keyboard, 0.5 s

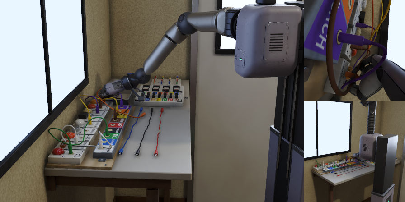R -211 501 1748, -61 65 45, -71 -20 -67, 0, tips 11 29 90, 15 47 92, 5 38 53, -8 36 47. Base. Camera 543, 0 28 96, 100 0 0

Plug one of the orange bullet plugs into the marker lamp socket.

> a1 r3 i3 l2 x1
